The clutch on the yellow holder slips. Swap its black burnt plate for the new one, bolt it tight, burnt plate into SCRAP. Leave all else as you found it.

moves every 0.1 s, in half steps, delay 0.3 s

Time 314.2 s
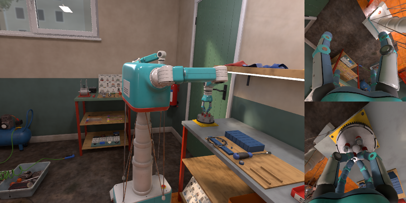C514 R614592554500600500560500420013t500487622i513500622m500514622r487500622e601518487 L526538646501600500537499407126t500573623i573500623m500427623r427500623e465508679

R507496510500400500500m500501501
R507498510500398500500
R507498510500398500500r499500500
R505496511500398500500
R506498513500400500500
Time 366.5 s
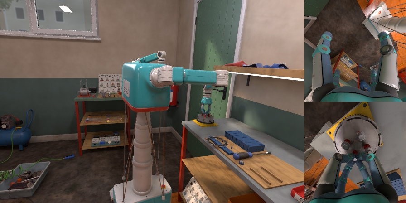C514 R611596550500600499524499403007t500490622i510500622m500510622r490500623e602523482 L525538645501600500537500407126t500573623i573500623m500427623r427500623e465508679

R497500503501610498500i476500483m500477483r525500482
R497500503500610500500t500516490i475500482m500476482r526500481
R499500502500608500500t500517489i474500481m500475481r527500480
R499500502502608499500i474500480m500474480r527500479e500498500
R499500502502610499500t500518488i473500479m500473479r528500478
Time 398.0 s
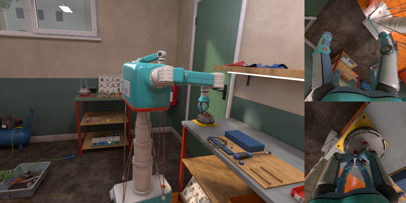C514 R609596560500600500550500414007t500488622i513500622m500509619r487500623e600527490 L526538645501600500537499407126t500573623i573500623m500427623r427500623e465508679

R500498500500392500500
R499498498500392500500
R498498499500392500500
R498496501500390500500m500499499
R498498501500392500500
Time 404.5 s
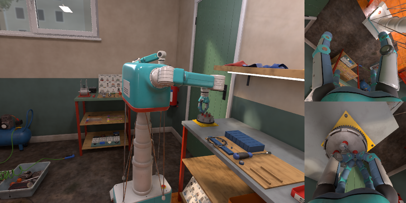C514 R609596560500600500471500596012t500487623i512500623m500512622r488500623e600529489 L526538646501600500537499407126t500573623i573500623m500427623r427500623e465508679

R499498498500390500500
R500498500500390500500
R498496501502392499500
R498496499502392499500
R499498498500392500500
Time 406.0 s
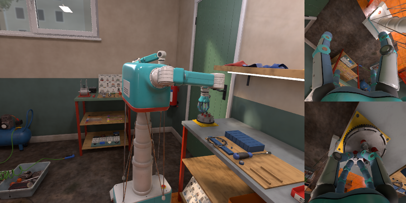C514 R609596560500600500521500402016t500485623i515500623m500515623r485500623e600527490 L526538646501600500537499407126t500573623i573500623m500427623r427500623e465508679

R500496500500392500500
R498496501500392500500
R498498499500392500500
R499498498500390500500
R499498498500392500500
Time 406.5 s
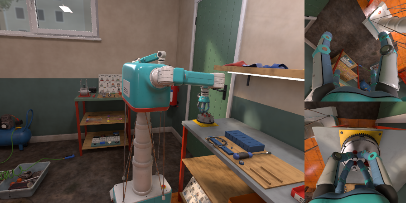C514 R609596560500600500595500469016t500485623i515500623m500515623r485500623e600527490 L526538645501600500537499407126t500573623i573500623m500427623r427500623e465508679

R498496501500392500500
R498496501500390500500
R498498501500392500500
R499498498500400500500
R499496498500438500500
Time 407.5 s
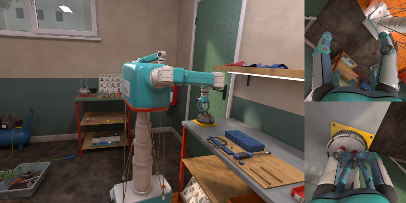C514 R609596560500600500526500597016t500485623i515500623m500515623r485500623e600526490 L526538646501600500537499407126t500573623i573500623m500427623r427500623e465508679

R498506499500508500500t500501500i499500500m500499500r501500500
R498504501500546500500t500508495i488500493m500488494r513500493
R498502501500586500500t500506497i492500496m500492496r509500496
R498500501500604500500
R498500499500610500500i491500496m500493497r509500496
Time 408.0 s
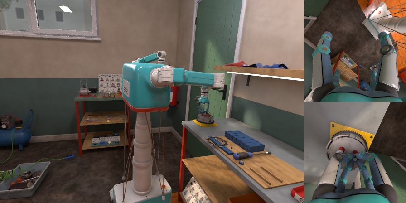C514 R609597560500600500540500592009t500489622i512500622m500511622r489500622e600527490 L525538645501600500537499407126t500573623i573500623m500427623r427500623e465508679

R498502499500610500500t500506497i490500495m500492496r510500495
R498502501500610500500t500507496i489500494m500490495r511500494
R498502501500610500500t500508496i487500493m500489494r513500493
R498502501500610500500t500509495i486500492m500488493r514500492
R498502501500610500500i485500491m500487492r515500491
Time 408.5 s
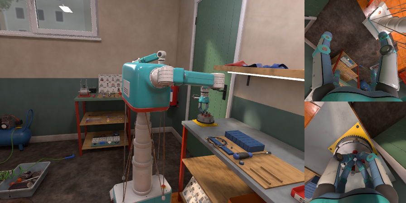C514 R609597560500600499599500514007t500490622i511500622m500510622r489500623e600527490 L525538645501600500537499407126t500573623i573500623m500427623r427500623e465508679

R498502501502610499500t500511494i484500490m500485491r516500490e500498500
R498500501502610499500i483500489m500484490r517500489
R498500501500610500500t500512493i481500489m500483489r519500488
R499500502500610500500t500513492i480500487m500482488r520500487
R499500502500610500500i479500487m500481488
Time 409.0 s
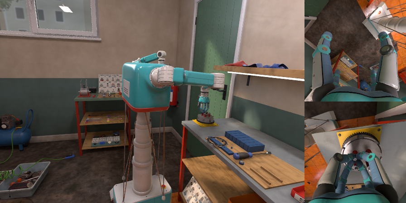C514 R609597559500600500563500422007t500490622i511500622m500510622r489500622e600527490 L525538645501600500537499407126t500573623i573500623m500427623r427500623e465507679

R499500502502610499500t500514491i478500485m500480486r522500485
R499500502502610499500t500515490i477500484m500479485r523500484
R501500502502610499500t500516490i476500483m500478484r524500483
R501500502500608500500t500516489i475500482m500477483r525500482
R501500502500608500500t500517489i474500481m500476482r526500481
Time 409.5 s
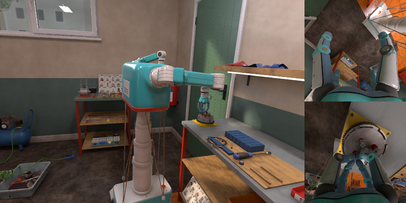C514 R609597559500600500465500406006t500490622i511500622m500510622r489500622e600528490 L525538645501600500537499407126t500573623i573500623m500427623r427500623e465508679

R501500502502610499500t500518488i473500480m500475481r527500480
R500500500502610499500
R500500500500610500500
R500500500500610500500
R500500500500610500500
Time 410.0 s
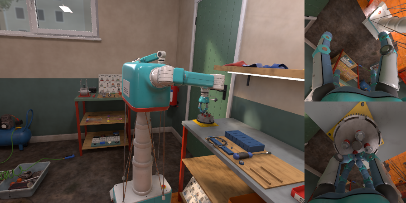C514 R609597559499600500402499482006t500490622i511500622m500510622r489500622e600529489 L525538645501600500537499407126t500573623i573500623m500427623r427500623e465508679

R500500500500610500500
R500500500499610498500
R500500500499610498500
R500500500500602500500
R500500500500564500500
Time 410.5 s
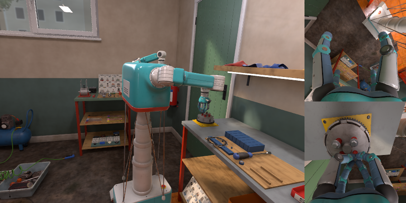C514 R609597560500600501435500576006t500490622i511500622m500510622r489500622e600530489 L525538646501600500537499407126t500573623i573500623m500427623r427500623e465508679

hold
hold
R499500498500500500500
hold
R499498498t500513492i479500486m500481487r521500486
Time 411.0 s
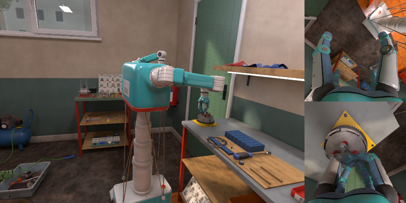C514 R609597560500600501478499598006t500490622i511500622m500510622r489500622e600531489 L526538646501600500537499407126t500573623i573500623m500427623r427500623e465508679

R500496500t500503498i492500496m500494497r507500496
R498494501t500496501i502500500m500503501r497500500
R498492501500492500500t500495501i504500501m500505501r495500501
R498492501500458500500t500495501i505500501m500506501r495500501
R499496498500422500500i503500501m500504501
R499498498500404500500t500499500m500501500r499500500
R499496498500402500500t500501500
R498496501500402500500t500501500
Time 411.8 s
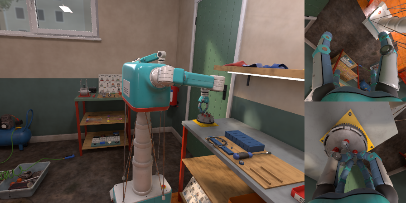C514 R609596560500600500441499581017t500484623i515500623m500515623r485500623e600530489 L526538646501600500537499407126t500573623i573500623m500427623r427500623e465508679

R498498501499400498500i499500500
R498498501501402498500
R498498499502402499500
R499496498500400500500
R500496500500400500500
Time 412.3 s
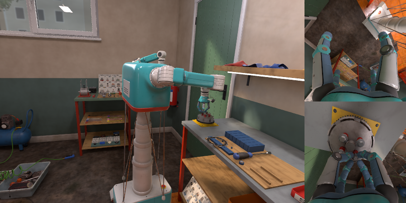C514 R609596560500600500400500509016t500485623i515500623m500515623r485500623e600529489 L526538646501600500537499407126t500573623i573500623m500427623r427500623e465508679

R498498501500402500500
R498498499500402500500
R498498499500402500500
R499498498500400500500
R500498500500400500500
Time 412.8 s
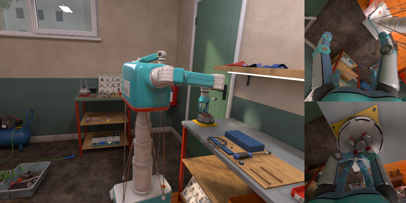C514 R609596560499600500434500425016t500485623i514500623m500515623r485500623e600528490 L526538646501600500537499407126t500573623i573500623m500427623r427500623e465508679

R500496500500402500500
R498496499500402500500
R498496499502408499500
R500498500502442499500
R500498500
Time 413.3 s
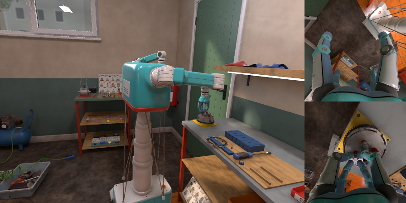C514 R609596560499600499522500402016t500485623i514500623m500515623r485500623e600528490 L526538646501600500537499407126t500573623i573500623m500427623r427500623e465508679

hold
R498496499500500500500
R498498499t500504500i496500500m500497500r504500500
R500502500t500504498i493500497m500494498r506500497
R500506500500508500500t500515492i478500487m500480488r521500488
R498504501500542500500t500502499i497500498m500498499r503500499
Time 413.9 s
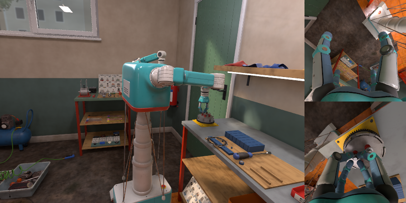C514 R609596560500600500546500411013t500487623i513500623m500514623r486500623e600528490 L526538645501600500537499407126t500573623i573500623m500427623r427500623e465508679

R498502499500580500500t500511494i481500488m500482489r519500489
R498500499500596500500t500521485i468500473m500469474r532500474
R498500501500600500500t500526479i463500464m500463465r538500464
R498500501500600500500t500524480i464500465m500464467r537500466
R498500501500600500500t500523482i464500467m500465468r536500467
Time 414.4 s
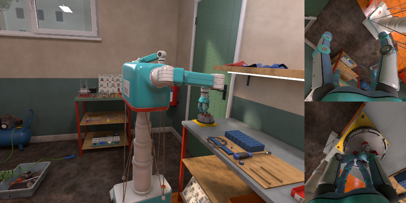C514 R609597560500600500499500400006t500492621i510500622m500511622r488500622e600528490 L526538645501600500537499407126t500573623i573500623m500427623r427500623e465508679

R498502499500600500500t500518486
R498502501500600500500i464500466
R498502501501600502500e500498500
R498502501501600502500
R496502501500600500500
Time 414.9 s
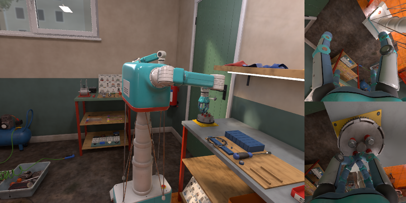C514 R609597560500600500418500443002t500496618i510500622m500511622r489500622e600529490 L525538645501600500537499407126t500573623i573500623m500427623r427500623e465508679

R496502501500600500500
R498502501501600502500
R499502502501600502500i465500467m500465468r535500467
R499502502500600500500
R500506500500600500500i468500471m500470473r531500472
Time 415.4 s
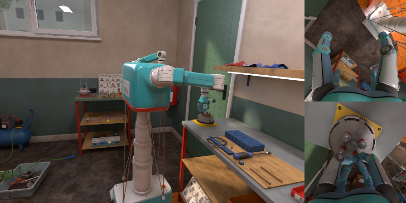C514 R609597559500600500406500533002t500496618i510500622m500511622r489500622e600529489 L525538645501600500537499407126t500573623i573500623m500427623r427500623e465508679

R500506500500600500500t500518486i469500472m500471474r530500473
R500506500500594500500m500471475r530500474
R500506500500558500500t500517487i470500473m500472475r529500474
R500506500
R500506500498504501500t500516488i470500474m500473477r529500475
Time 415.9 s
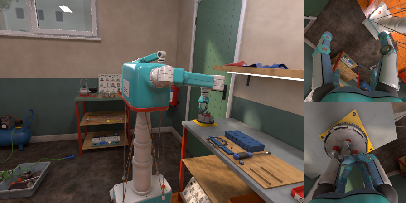C514 R609596560500600501469500595000t500495619i507500621m500507620r492500620e600530489 L525538645501600500537499407126t500573623i573500623m500427623r427500623e465508679

Ri471500475r528500476
hold
Rt500515489m500474478r528500477
R500504500t500510493i478500483m500480485r521500484
Rt500499500i493500496m500495497r506500496
R500502500t500491504i506500502m500506503r495500502
R500500500t500490505i508500503m500508504r493500503
Ri508500502m500508503
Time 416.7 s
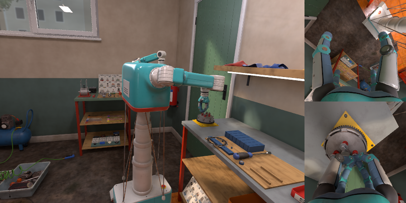C514 R609596560500600500478500597000t500495619i508500621m500507620r492500621e600530489 L525538645501600500537499407126t500573623i573500623m500427623r427500623e465508679

Rt500495502i507500502
R498498499t500499500i502500500m500501500
Ri499500500
R499496498
R499488498500496500500
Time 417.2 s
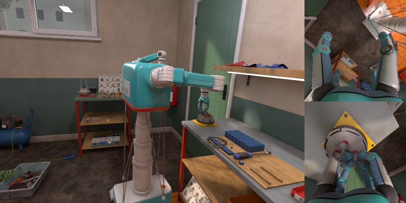C514 R609597560500600500478500598016t500485623i516500624m500515623r486500623e600530490 L526538646501600500537499407126t500573623i573500623m500427623r427500623e465508679

R500478500502488499500
R500476500502470499500
R503480497500450500500
R505488494500428500500
R505494494500410500500
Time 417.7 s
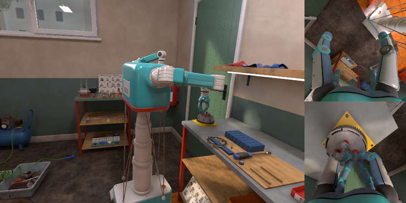C514 R609594560500600501471499596016t500485623i515500623m500514623r485500623e600528489 L526538646501600500537499407126t500573623i573500623m500427623r427500623e465508679

R505498494500402500500
R505498496500400500500
R505498496500398500500
R505496494500398500500
R507496494500398500500
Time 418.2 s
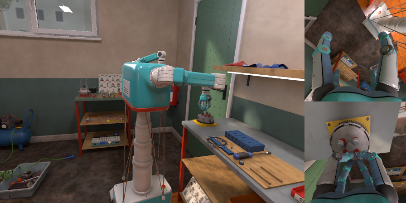C514 R611592558499600500408499539016t500485623i515500623m500514623r485500623e601527488 L526538646501600500537499407126t500573623i573500623m500427623r427500623e465508679

R507498494501398498500
R507498494502400499500
R505498494500398500500
R505496494500398500500
R507496494500398500500
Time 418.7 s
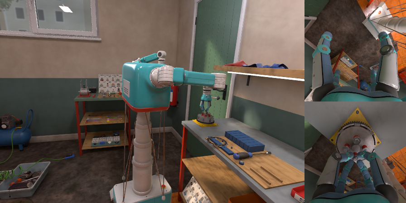C514 R613592557499600500416500446016t500485623i515500623m500514623r485500623e601526487 L526538646501600500537499407126t500573623i573500623m500427623r427500623e465508679

R507498494500398500500
R505498496500398500500
R505496496502398499500
R505496494502398499500
R505498494500398500500
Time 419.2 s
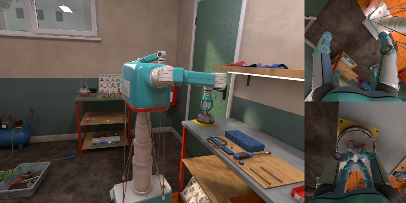C514 R615592556499600499487499401016t500485623i515500623m500514623r485500623e601526487 L526538645501600500537499407126t500573623i573500623m500427623r427500623e465508679

R505498494500398500500
R505498496500398500500
R505498494500398500500
R505496494500400500500
R507496494500400500500
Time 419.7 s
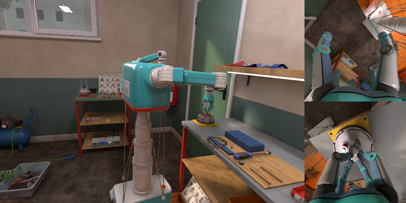C514 R616592555500600500575500434016t500485623i515500623m500514623r485500623e601526486 L526538646501600500537499407126t500573623i573500623m500427623r427500623e465508679

R507498496500398500500
R507498496500398500500
R505498494500398500500
R505498494500400500500
R505502494500412500500
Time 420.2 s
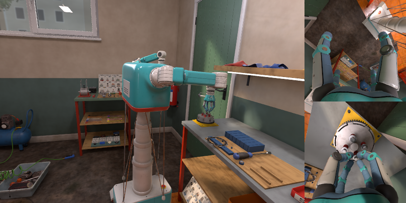C514 R618592554500600500597500524016t500485623i515500623m500514623r485500623e601525485 L526538646501600500537499407126t500573623i573500623m500427623r427500623e465508679

R505506494500426500500
R503510497500448500500
R499512498500468500500
R498508501
R498502501500496500500
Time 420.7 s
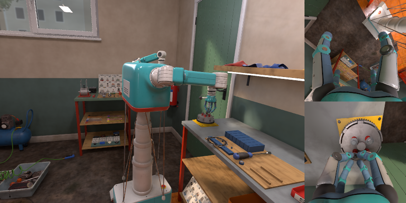C514 R620593552500600500549500587016t500485623i515500623m500514623r485500623e601526484 L526538646501600500537499407126t500573623i573500623m500427623r427500623e465508679

hold
hold
R499502498t500504500i496500500m500496500r504500500
R499504498500508500500t500508496i488500494m500489494r512500494
R498502499500546500500t500503500i497500500m500497500r504500500
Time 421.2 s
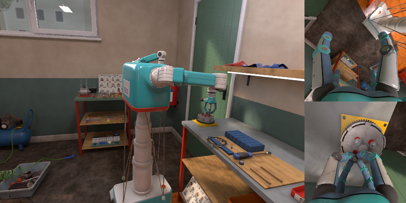C514 R620595552500600500540500592016t500485623i515500623m500514623r485500623e601527485 L526538646501600500537499407126t500573623i573500623m500427623r427500623e465508679

R498500501500586500500t500504498i492500496m500493497r508500496
R498502499500606500500t500505498m500493497r508500496
R498502499500610500500t500507496i490500495m500491495r511500494
R498502499500610500500t500507496i489500494m500489494r512500493
R498502499500610500500t500508496i488500494m500488494r513500493
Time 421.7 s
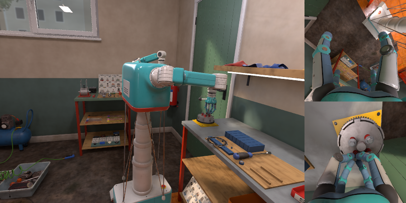C514 R620596552500600500582500558008t500489622i510500622m500510622r489500623e601528484 L526538645501600500537499407126t500573623i573500623m500427623r427500623e465508679

R498502499500610500500t500509496i487500493m500487493r515500492
R498502499500610500500t500509495i485500492m500486492r516500491
R496502499500610500500t500510494i484500491m500485491r517500490
R496502499500610500500t500511494i483500490m500483490r518500489
R496502499501608502500t500512493i482500489m500482489r519500488
